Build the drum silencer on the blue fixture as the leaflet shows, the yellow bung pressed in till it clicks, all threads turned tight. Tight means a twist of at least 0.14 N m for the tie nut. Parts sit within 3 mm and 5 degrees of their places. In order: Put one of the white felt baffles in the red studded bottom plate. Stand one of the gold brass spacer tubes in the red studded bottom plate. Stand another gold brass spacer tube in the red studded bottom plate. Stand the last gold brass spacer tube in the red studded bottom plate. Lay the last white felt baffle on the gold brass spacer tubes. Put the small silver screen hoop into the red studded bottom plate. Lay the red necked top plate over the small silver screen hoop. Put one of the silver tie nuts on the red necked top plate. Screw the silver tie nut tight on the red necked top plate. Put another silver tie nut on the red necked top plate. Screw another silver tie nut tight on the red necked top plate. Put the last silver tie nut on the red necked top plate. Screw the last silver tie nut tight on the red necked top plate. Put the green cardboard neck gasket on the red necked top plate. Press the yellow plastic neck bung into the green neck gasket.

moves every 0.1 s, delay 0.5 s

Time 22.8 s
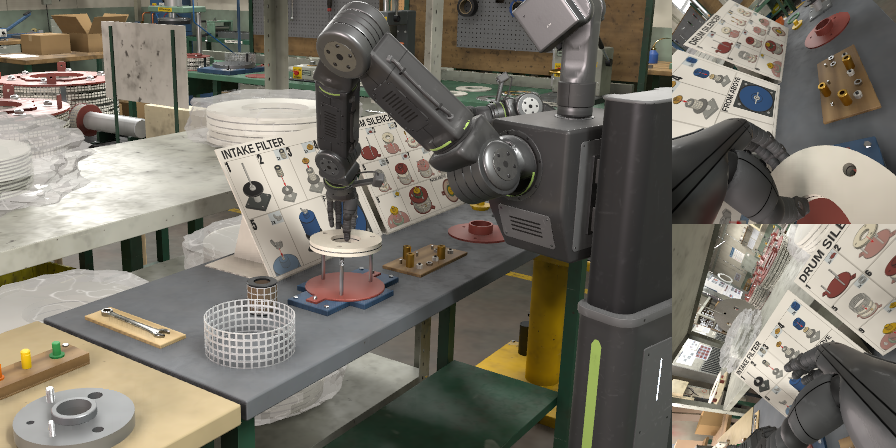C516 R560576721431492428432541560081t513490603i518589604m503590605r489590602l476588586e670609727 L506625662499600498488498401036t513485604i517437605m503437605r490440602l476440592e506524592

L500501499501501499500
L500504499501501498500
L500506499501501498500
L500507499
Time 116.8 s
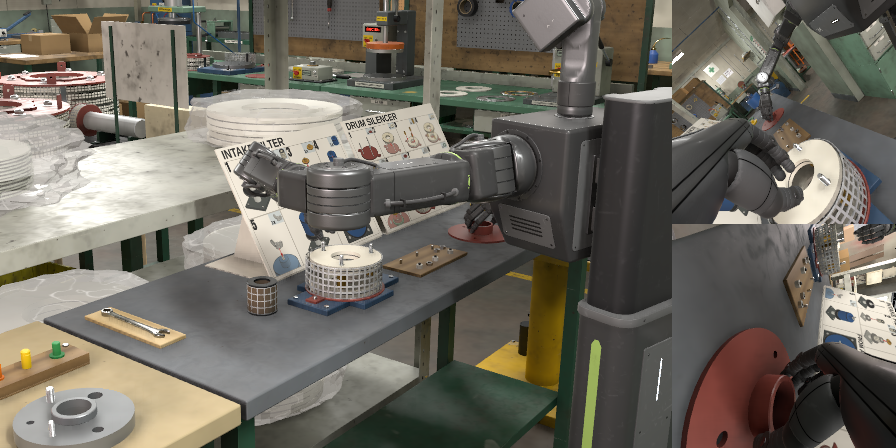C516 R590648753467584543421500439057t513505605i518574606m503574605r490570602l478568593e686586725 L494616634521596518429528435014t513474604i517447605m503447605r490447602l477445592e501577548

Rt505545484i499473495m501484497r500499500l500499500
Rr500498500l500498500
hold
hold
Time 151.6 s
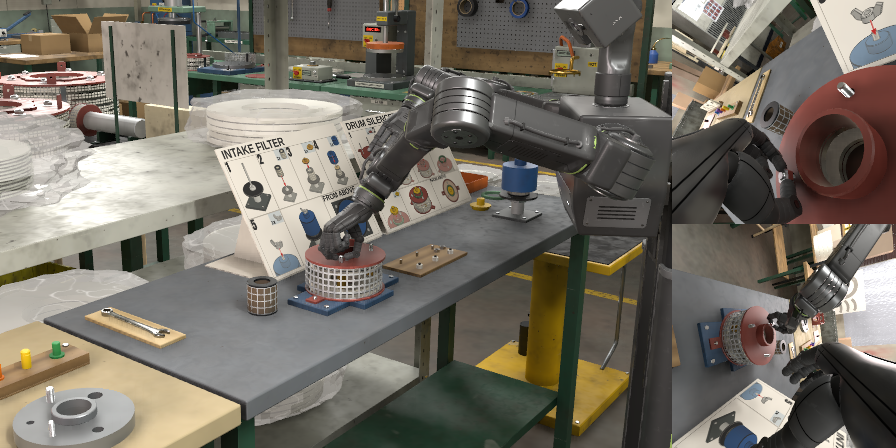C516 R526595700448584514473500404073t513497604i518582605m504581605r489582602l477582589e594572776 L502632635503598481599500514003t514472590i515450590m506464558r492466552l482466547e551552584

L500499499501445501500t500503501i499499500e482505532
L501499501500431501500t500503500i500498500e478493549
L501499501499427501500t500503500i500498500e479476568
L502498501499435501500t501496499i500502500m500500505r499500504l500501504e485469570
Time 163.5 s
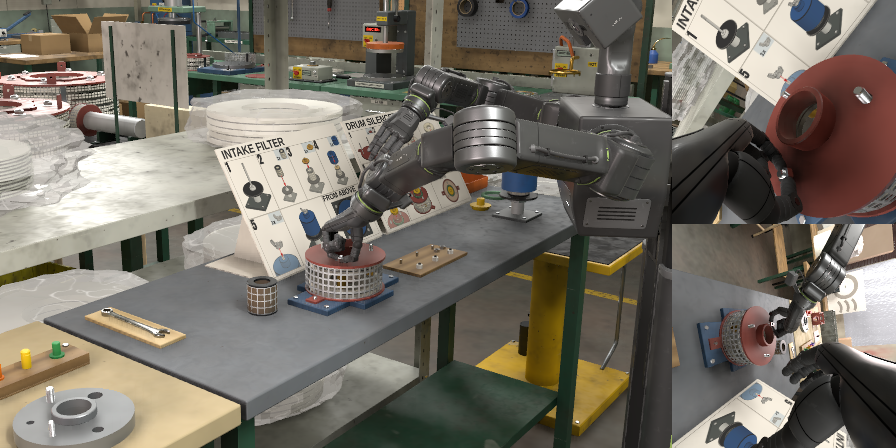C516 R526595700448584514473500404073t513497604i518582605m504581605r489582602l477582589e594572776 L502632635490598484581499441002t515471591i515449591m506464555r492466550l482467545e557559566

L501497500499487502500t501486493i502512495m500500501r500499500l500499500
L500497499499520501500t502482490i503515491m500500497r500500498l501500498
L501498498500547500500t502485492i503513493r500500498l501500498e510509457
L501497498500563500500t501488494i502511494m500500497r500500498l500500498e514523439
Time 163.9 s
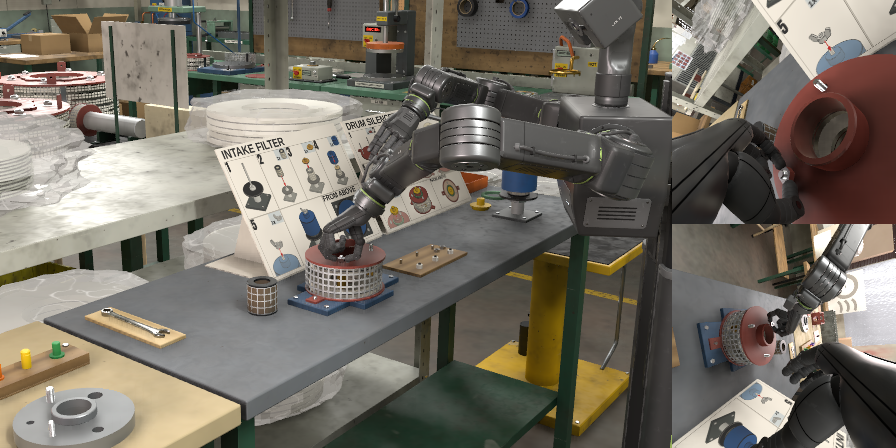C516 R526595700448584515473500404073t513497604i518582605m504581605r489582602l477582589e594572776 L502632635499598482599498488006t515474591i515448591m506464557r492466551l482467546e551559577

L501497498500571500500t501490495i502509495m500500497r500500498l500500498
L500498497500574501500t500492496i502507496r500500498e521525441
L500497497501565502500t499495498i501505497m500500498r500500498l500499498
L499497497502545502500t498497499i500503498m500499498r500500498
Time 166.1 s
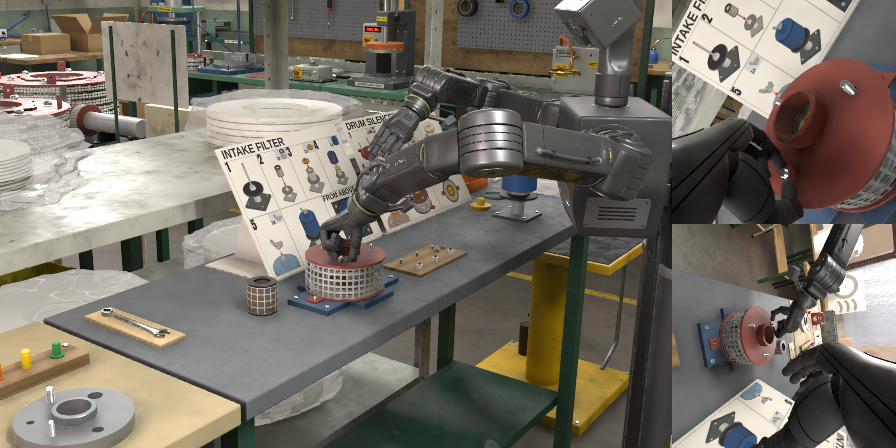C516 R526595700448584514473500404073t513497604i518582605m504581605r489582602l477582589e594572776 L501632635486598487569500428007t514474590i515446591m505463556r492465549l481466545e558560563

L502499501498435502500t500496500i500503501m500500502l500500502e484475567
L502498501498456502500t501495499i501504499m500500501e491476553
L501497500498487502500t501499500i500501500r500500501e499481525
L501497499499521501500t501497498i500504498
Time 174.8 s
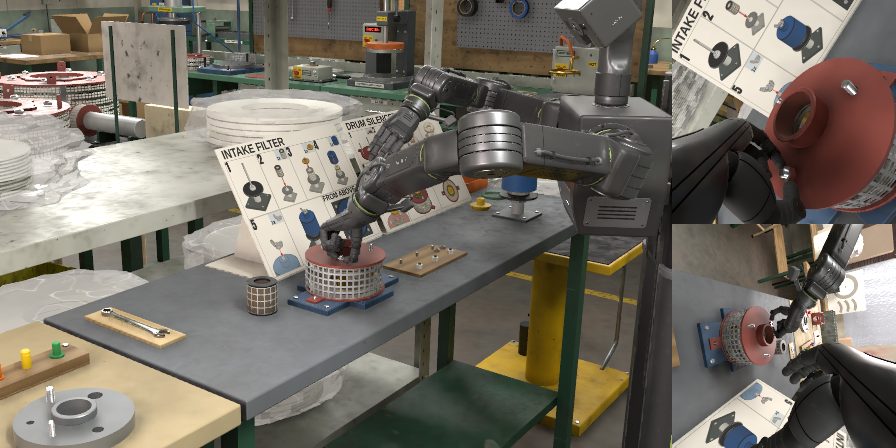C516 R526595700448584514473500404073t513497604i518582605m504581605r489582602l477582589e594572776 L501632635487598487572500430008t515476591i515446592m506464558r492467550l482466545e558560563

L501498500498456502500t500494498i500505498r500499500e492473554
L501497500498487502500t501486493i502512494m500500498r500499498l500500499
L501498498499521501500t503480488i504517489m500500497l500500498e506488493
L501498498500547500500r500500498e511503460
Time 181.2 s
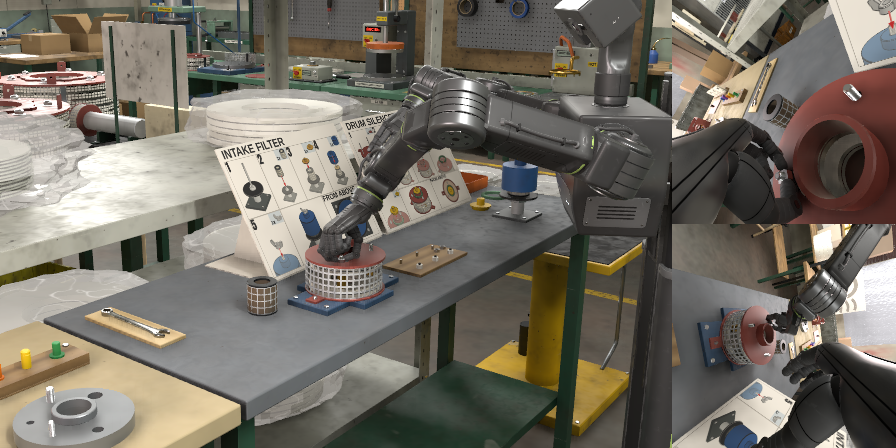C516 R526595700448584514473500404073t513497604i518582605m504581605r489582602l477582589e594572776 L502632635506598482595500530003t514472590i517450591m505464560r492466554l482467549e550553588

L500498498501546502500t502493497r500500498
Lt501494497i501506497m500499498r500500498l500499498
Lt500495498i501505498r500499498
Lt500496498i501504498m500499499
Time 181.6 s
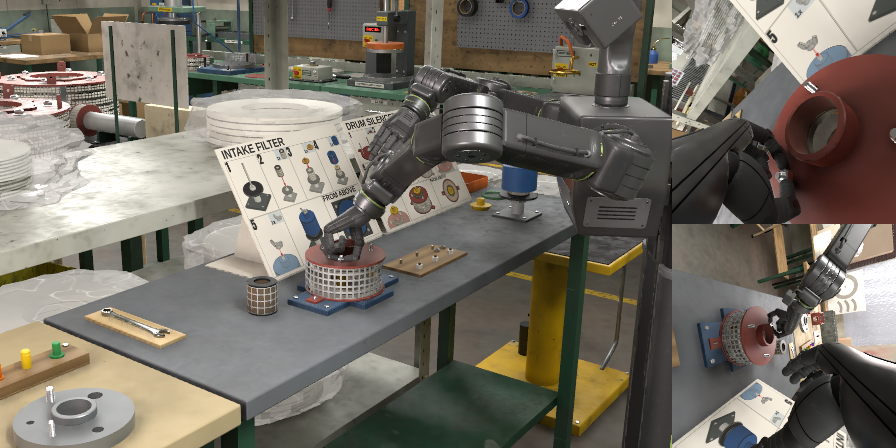C516 R526595700448584514473500404073t513497604i518582605m504581605r489582602l477582589e594572776 L502633635496598482595498469002t513471590i517450591m505464556r492466551l482467546e553556575

Ll500499499
L500499499t499497498r499499499
Li500503498
Lt499498499i500502499
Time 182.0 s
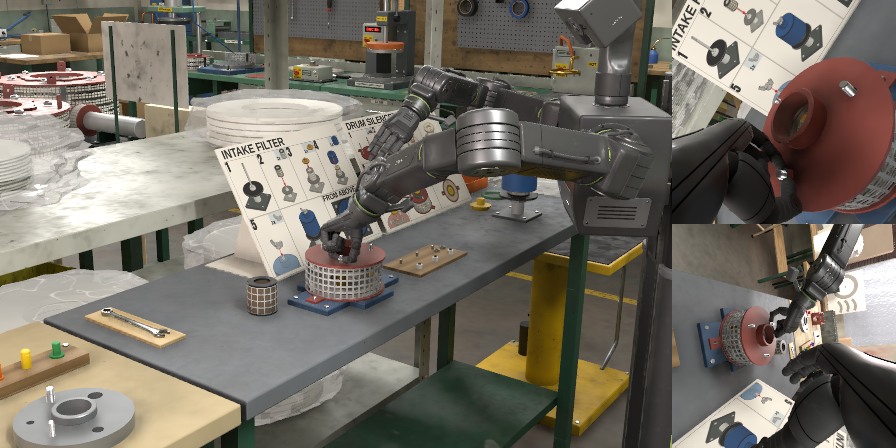C516 R526595700448584514473500404073t513497604i518582605m504581605r489582602l477582589e594572776 L502632635487598486571499430002t515471590i515450591m505463554r492466549l482467544e557560564

Lt500499500i500500501r501501501
Lt500501500i500499500
Lt500502500i500498500
Lt500502500i500498500
Lt500502500i500498500
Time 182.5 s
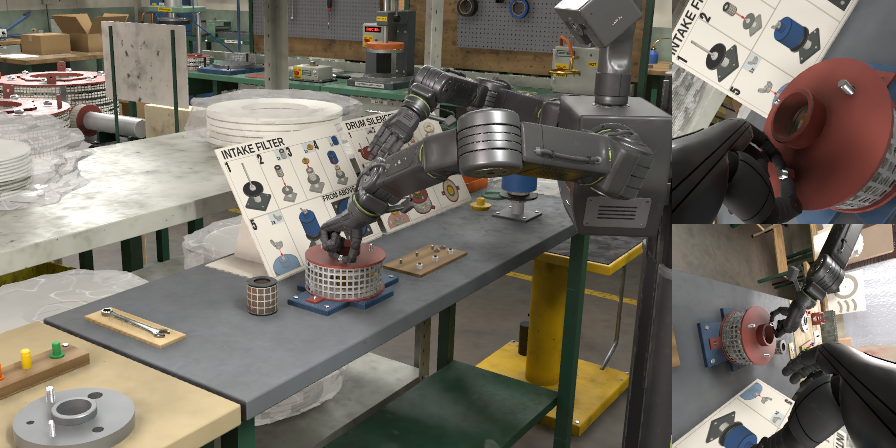C516 R526595700448584514473500404073t513497604i518582605m504581605r489582602l477582589e594572776 L501632635486598487569500428003t514472590i515450591m505462553r491465547l482465543e558560564

Li500499500m500500501l500501501
Lm500501504r499500503l500502502
L502499500500490500500t500501500i499499500m500500505r499501503l500501504
L502500500500470500500m500500505r500500505
L502500500500449500500t500501500m500500505r500500504l501500502
L501499500500434501500m500501504l500500501e480502536
L500499501500428501500r500500502l500500501e477493552
L500499501499425501500i500499501l500500501e479477569
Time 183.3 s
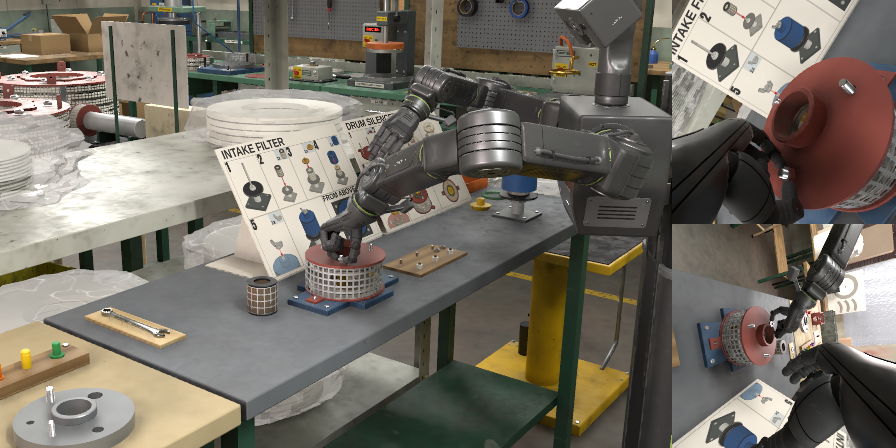C516 R526595700448584514473500404073t513497604i518582605m504581605r489582602l477582589e594572776 L501632635486598487569500428008t514475590i515447591m505463554r492466549l482466544e558560563

L501499501499435502500t500496500i500504501m500500501l501501503e485469571
L502498500498456502500t501495498i501504499l501500502
L501498499498487502500t502485493i502512494m500500498r500500498l500500499e500479526
L501498498499520501500t503480488i504517489l500500498
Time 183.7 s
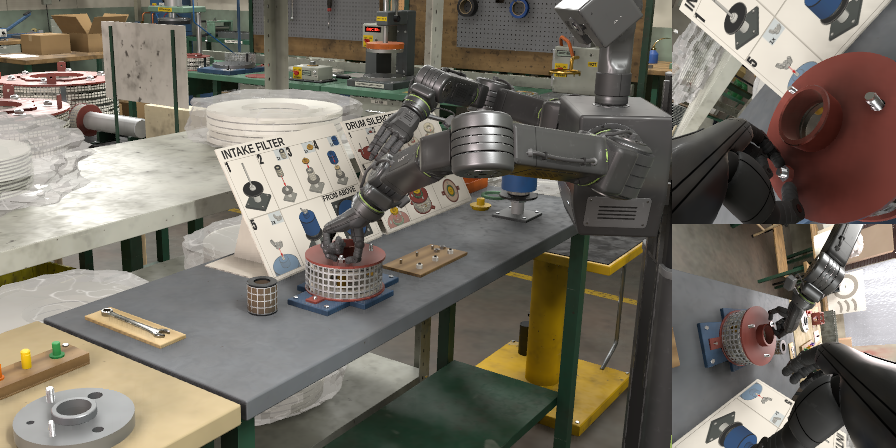C516 R526595700448584515473500404073t513497604i518582605m504581605r489582602l477582589e594572776 L502633635494598483592498460008t514476590i515446591m505463561r492466554l482467547e555561568

L501498498500547500500i503515490m500500497r500500497e510508458
L500499498500563500500t502481489i503516490m500500497l501500498e514523438
L500499498500571500500t502483490i503514491r500500498
L500499498500575501500t502486492i502512493m500500497r500500498l501499498e521525441
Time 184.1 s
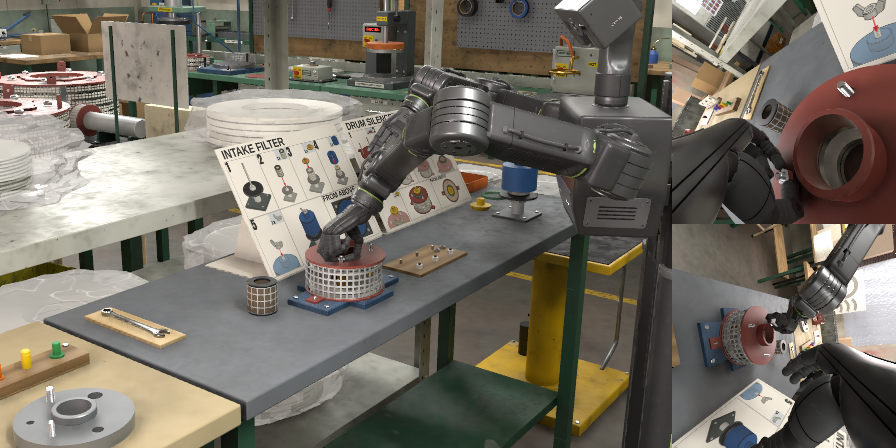C516 R526595700448584514473500404073t513497604i518582605m504581605r489582602l477582589e594572776 L502633635506598483596499528004t514473590i515449591m505464562r492466555l482467550e550554586

L500499498501556502500t501492496i501507497m500500499r500500499l500500499
L500499498501515502500t500499500i501501500m500500501r500500501l500500501
L500499498501473502500t500501500i501500500m500500502
L500499499500445501500t499502500i500498500
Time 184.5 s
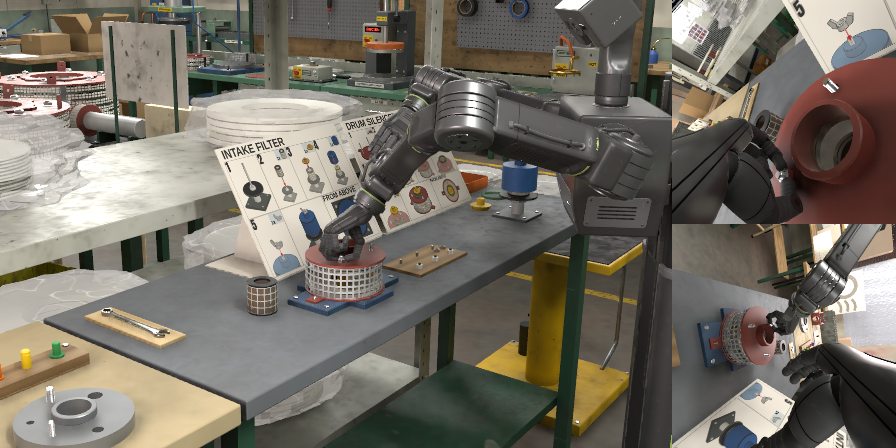C516 R526595700448584514473500404073t513497604i518582605m504581605r489582602l477582589e594572776 L502632635501598481600499497002t515471590i516450591m505464559r492466552l482467547e552554580

L501499501500432501500t499503500i500498500e478494550
L501499501500427501500i500498500e479478568
L501499501499436501500t500495498i499503499m500500504r500500503l500500503e485469570
L501498500498456502500t501488496i500509497m500500502r500499501l500500501e492472555
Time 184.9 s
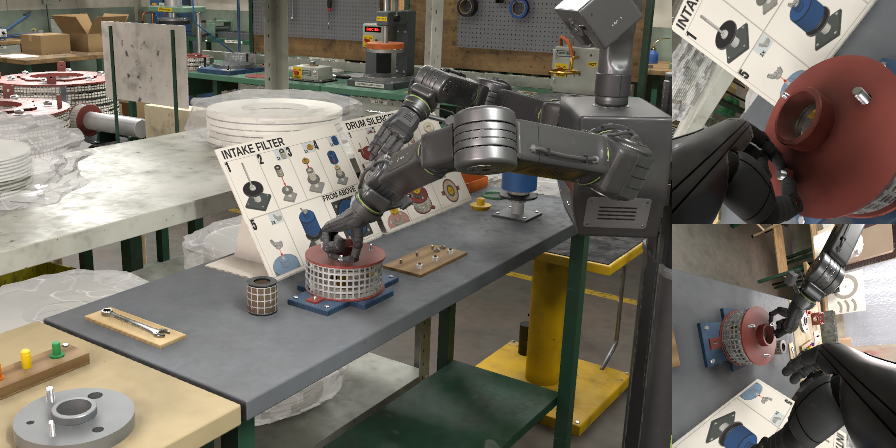C516 R526595700448584514473500404073t513497604i518582605m504581605r489582602l477582589e594572776 L502632635490598484581499441002t516471590i516449591m505464557r492467551l482467546e557560566

L501498499498487502500t502482491i502514493m500499499r500499499l500499499
L500498499499520501500t503481489i503515491m500500497l500500498
L500499499500547500500t503483490i503513492r500500498l500500498e510509457
L500498499500563500500t503488494i501509495m500500497r499500498l500500498e515522438
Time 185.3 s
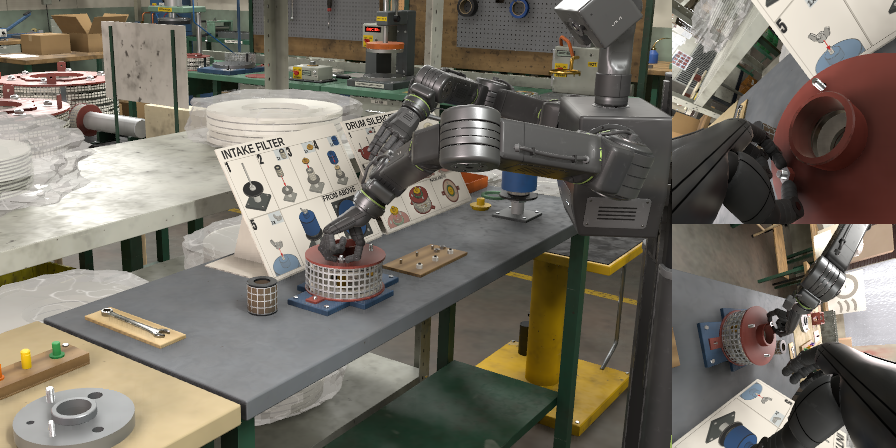C516 R526595700448584515473500404073t513497604i518582605m504581605r489582602l477582589e594572776 L502633635501598482600498498006t514474590i516448591m505464558r492466552l482467547e551559577

L500499498500571500500t503491496i501506497r499500498
L500499498500575501500t502492496i501505497m500500497r500500498l500499498e521525441
L500499498501556501500t501496498i501503499m500500499r500500499l500500499
L501499499501515502500t499500500i500501500m500500501r500500501l500500501
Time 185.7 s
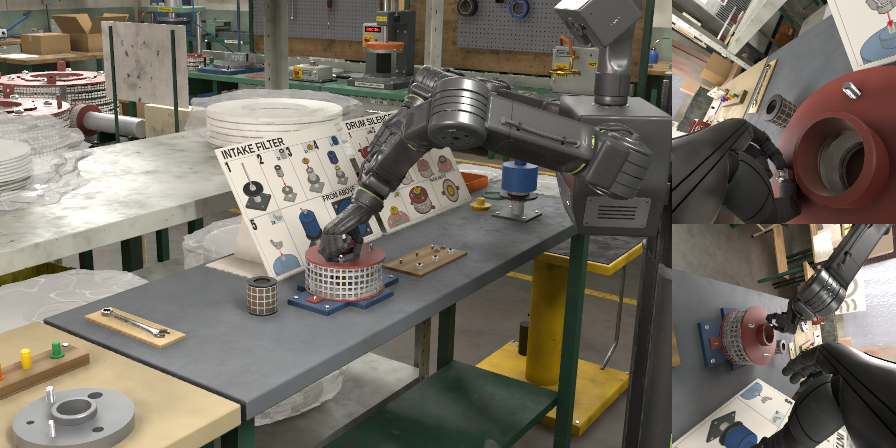C516 R526595700448584514473500404073t513497604i518582605m504581605r489582602l477582589e594572776 L502633635505598482596500527002t513472590i516450590m505463559r492466552l482466547e550552588

L500499499501473502500t499501500i500499500m500500502
L501499500500445501500t499502500e483503531
L501499500500432501500t499503500i499498500e478498547
L501499501500427501500e479483563
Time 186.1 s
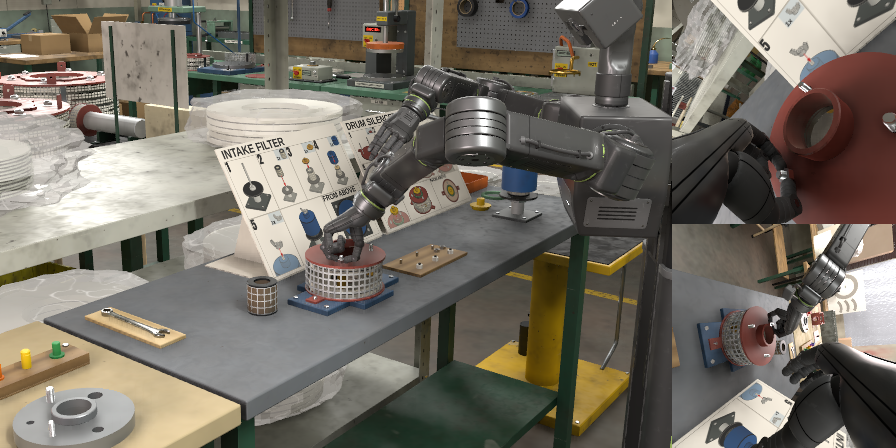C516 R526595700448584514473500404073t513497604i518582605m504581605r489582602l477582589e594572776 L502633635494598482592498460002t514472590i515450591m506463555r491466550l482466545e555558570

L502499501499436501500t501497499i500501500m500500506r500500505l501501504e484475566
L501498501499457502500t502490497i501507498m500500504r500500503l501501503e491476553
L501498500499487502500t503483492i502513494m500499500r500499500l501500500
L500498499499520501500t503481490i503515491m500500497r500500498e506488493
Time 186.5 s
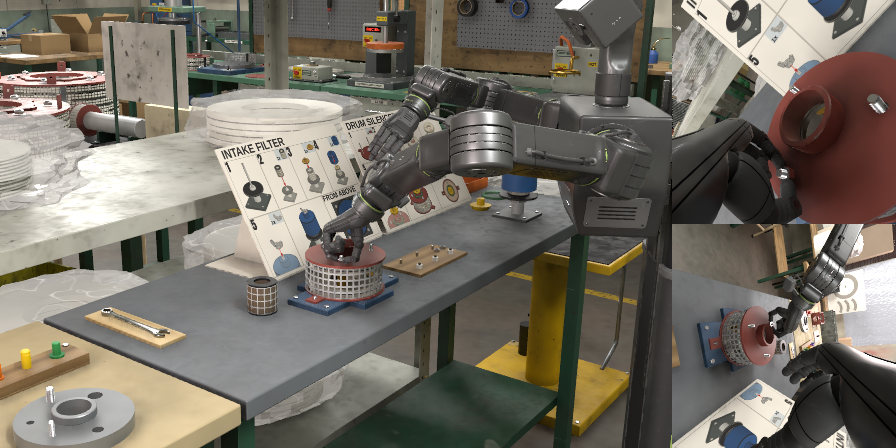C516 R526595700448584514473500404073t513497604i518582605m504581605r489582602l477582589e594572776 L502633635494598482592499462004t514473590i515449591m505464557r492466551l482466546e555561569

L500499499500547500500t503484491i503513492r500500498e511504461
L500499499500563500500t504486492i502511494m500500497r500500498l500500498e515515444
L501499499500571500500t504488494i502509496r500500498e519524436
L501499498500574500500t504489494i502508496m500500497r500500498l500500498
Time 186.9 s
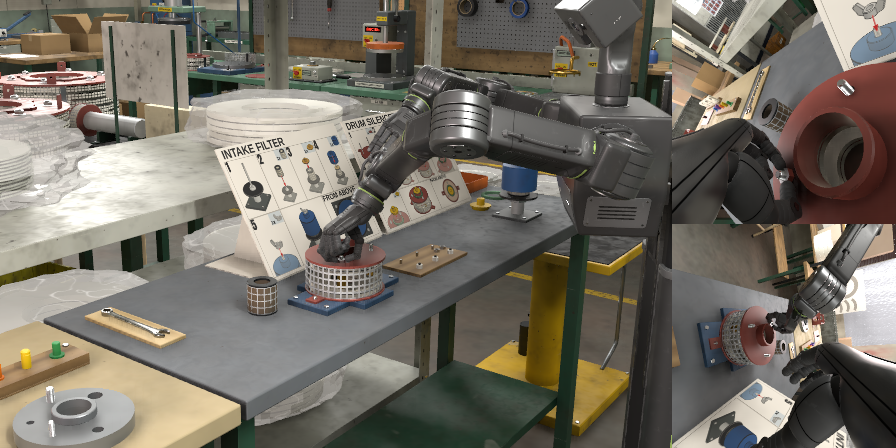C516 R526595700448584514473500404073t513497604i518582605m504581605r489582602l477582589e594572776 L502633635506598483596499528004t513473590i515449590m506464561r492466554l482467549e549555586

L501499499500556501500t502494497i501504498m500500499r500500499l500500499e517522457
L501499499501515502500t499500500i500501500m500500501r500500501l500500501
L501499499501473502500t499502500i499500499m500500502
L500499500500445501500t499502500i499499499e482506531
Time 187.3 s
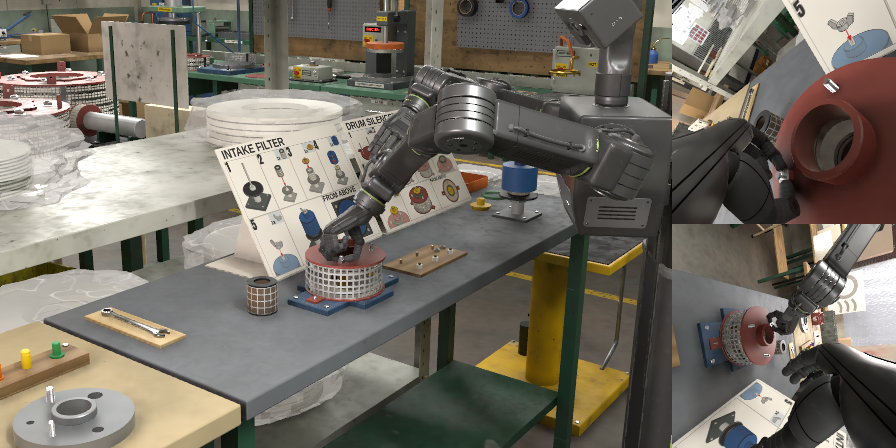C516 R526595700448584514473500404073t513497604i518582605m504581605r489582602l477582589e594572776 L502633635502598481600499506002t512472590i515450590m506464558r492466552l482467547e552555579

L501499501500432501500t499503500i499498500e477494551
L501499501500427501500t500502500e478478568
L502499501499435501500t502497499i500501500m500500505r500500504l500501504e484470569
L501498500499456502500t503488496i501508498m500500504r500500502l500500502e492472553
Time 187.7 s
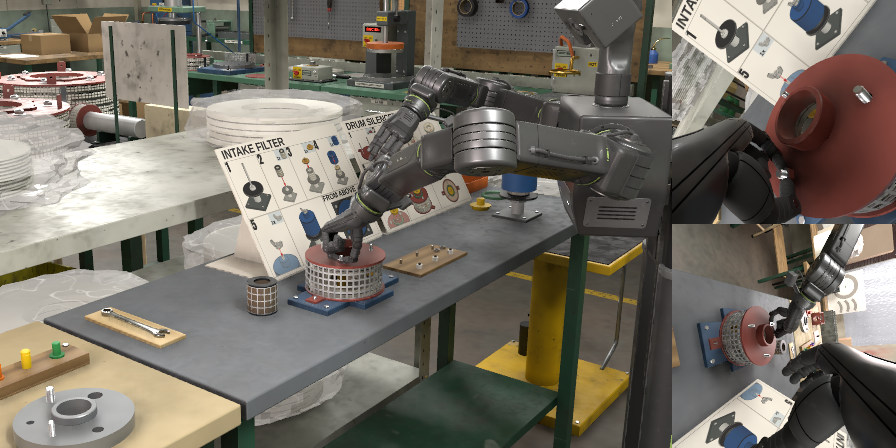C516 R526595700448584514473500404073t513497604i518582605m504581605r489582602l477582589e594572776 L502633635490598484581498441002t514471590i516450591m506463555r492466550l482467545e557561565

L501498499498487502500t504481491i503515493m500499500r500500499l500499500
L500498498499520501500t504479488i504517489m500500497l501499498e506488493
L500499498500547500500t504483491i503513492r500500498e511504461
L500499498500563500500t503487493i502510494m500500497r500500498l501500498e515515444
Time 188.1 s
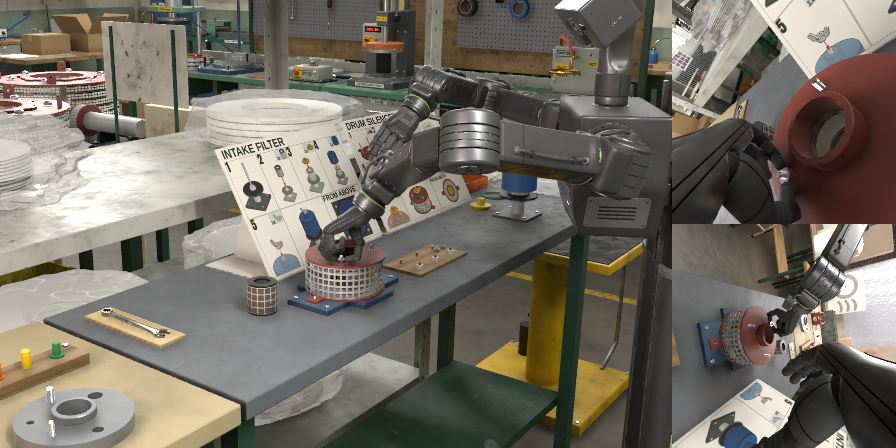C516 R526595700448584515473500404073t513497604i518582605m504581605r489582602l477582589e594572776 L502633635501598482600498498006t512474590i515448590m506463557r492466551l482467546e551560576

L500499498500571500500t503488493i502509495r500500498e519524436
L500499498500574501500t502490495i501507496m500500497r500500498l500500498
L500499498501556501500t501494497i501504498m500500499r500500499l500500499e516523458
L500499499501515502500t500499500i500501500m500500501r500500501l500500501
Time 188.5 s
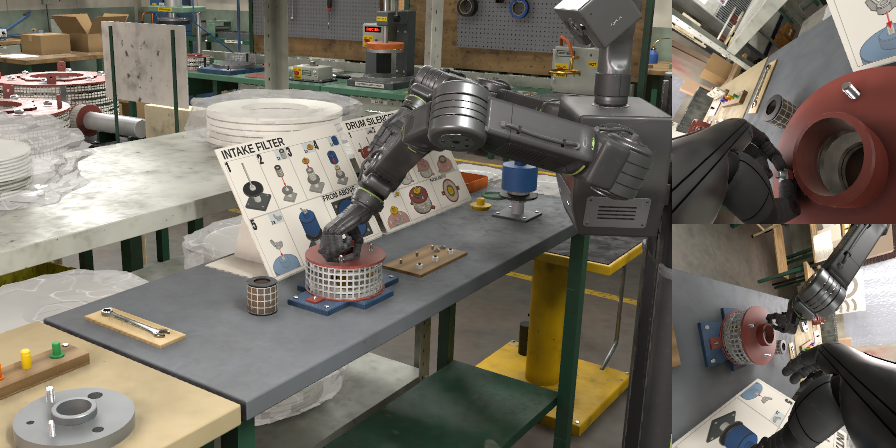C516 R526595700448584514473500404073t513497604i518582605m504581605r489582602l477582589e594572776 L502633635505598482596500526003t513471590i515450591m506463559r492466552l482466547e550553587

L500499499501473502500t500501500i500499500m500500502
L501499500500445501500t500502500e482507531
L501499501500432501500t500503500i500498500e478494549
L501499501500427501500t500503500e479477567
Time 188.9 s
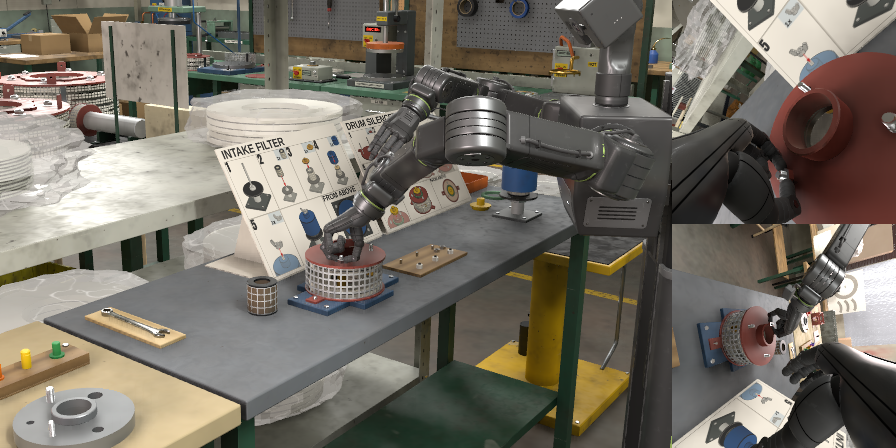C516 R526595700448584514473500404073t513497604i518582605m504581605r489582602l477582589e594572776 L502633635494598482592498460002t514471590i515450591m506463555r492466550l482466545e555558570

L502499501499435502500t501495499i500503500m500500505r500500504l500501503e484471569
L501498500499456502500t502488496i501509497m500500503r500500502l500501502e492473553
L501498499499487501500t504481490i503515492m499500500r500499500l500500499
L500499498499520501500t504479488i504517489m500500497r500500498e506487493
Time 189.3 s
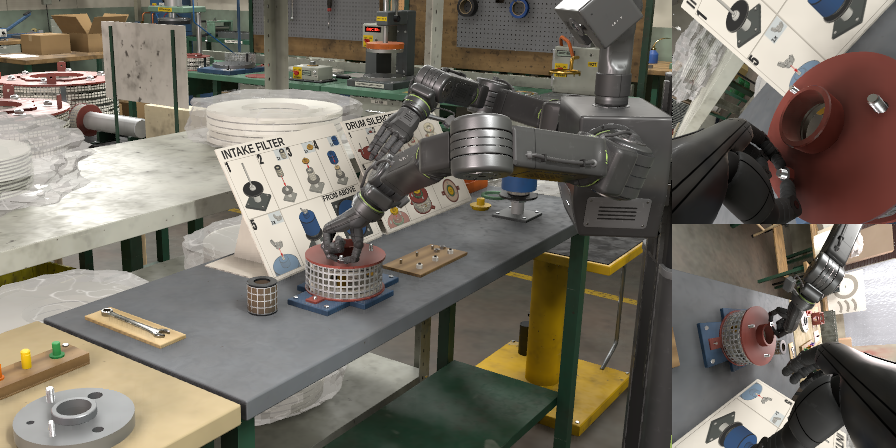C516 R526595700448584514473500404073t513497604i518582605m504581605r489582602l477582589e594572776 L502633635494598482592499461004t513473590i515449591m506463556r492466551l482466546e555562568

L500499498500547500500t503484491i503513492r500500498l501499498e510504463
L501499498500563500500t503488494i502508496m500500497r500500498l501499498e515518442
L501499498500571500500t502492496i501505498r500500498
L501499498500574501500m500500497r499500498l500500498e521522442
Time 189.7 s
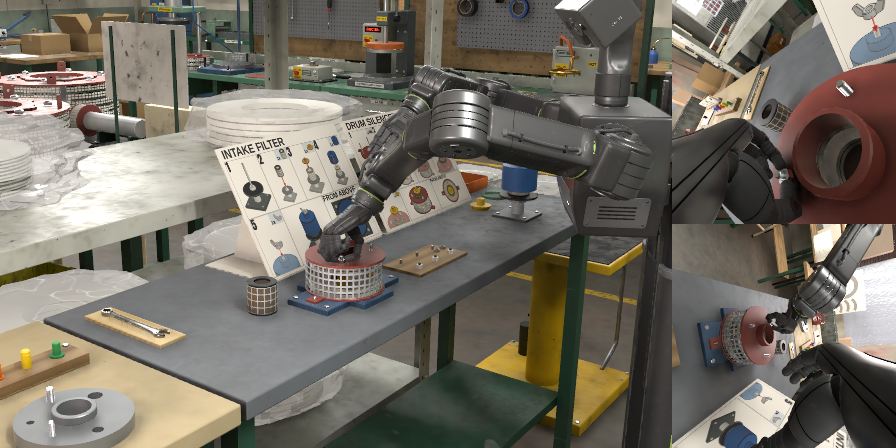C516 R526595700448584514473500404073t513497604i518582605m504581605r489582602l477582589e594572776 L502633635506598483596499528003t514472590i515449590m506464560r492466553l482467548e549555586

L500499498501566501500r499500498e518520456
L500499499501545502500
Lt500494497i501506497m500499499r500499498l500499499
hold
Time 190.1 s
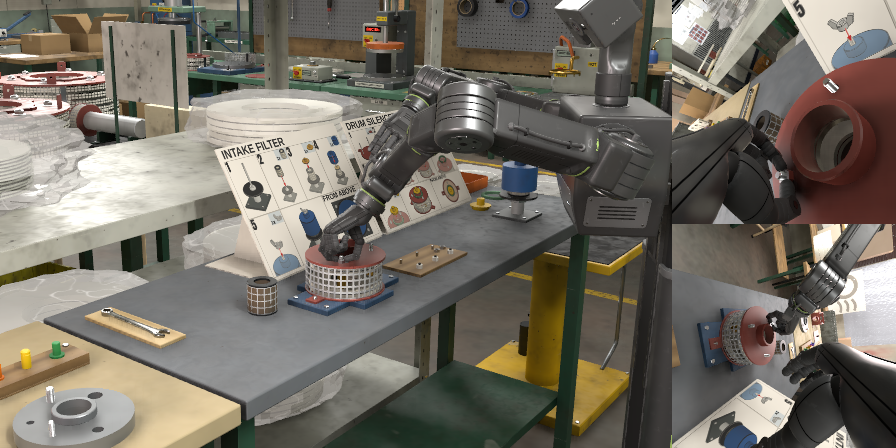C516 R526595700448584514473500404073t513497604i518582605m504581605r489582602l477582589e594572776 L502633635500598481600499497003t513472591i515450590m506463557r492466551l483466546e552554580

L500500499501504501500m500499499r500499499l500499499
Li502507496r500499499
hold
Li501507496
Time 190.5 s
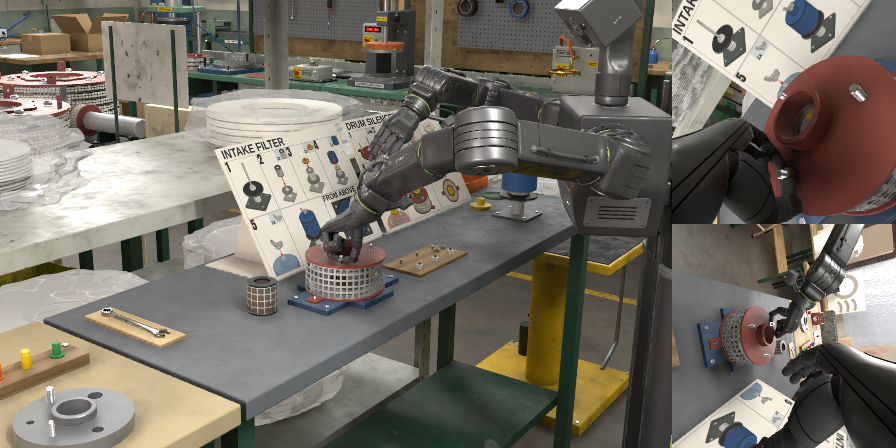C516 R526595700448584514473500404073t513497604i518582605m504581605r489582602l477582589e594572776 L502632635489598485575498434003t515471590i515449591m506463554r491466549l482466544e557560565

Lt500497499i500504498
Lt500499500i500501500
Lt500501500i500499500
Lt500502500i500498500
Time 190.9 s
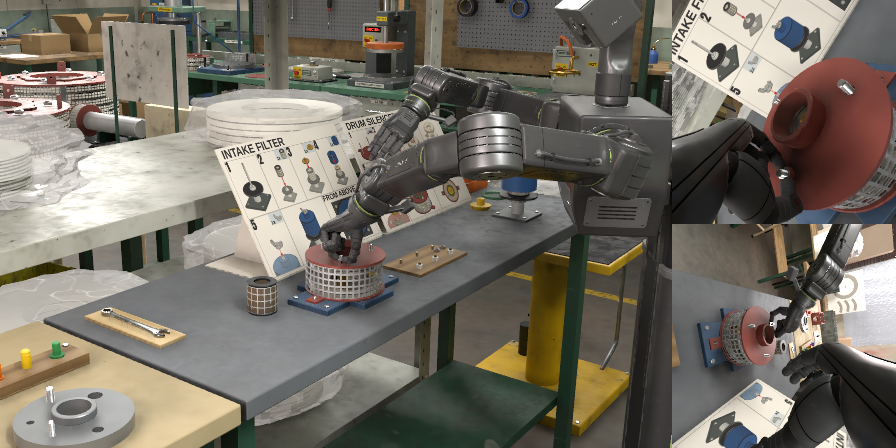C516 R526595700448584514473500404073t513497604i518582605m504581605r489582602l477582589e594572776 L501632635486598487569500428003t515471590i515449591m505462553r492465547l482465543e558561563

Lt500502500i500498500
hold
L502500500500491499500
L502500500500472499500
L502500500500452500500
L501500500500439500500i499499500e480502536
L501499500500442501500t500495501i499499501m500501510r500502509l501503508
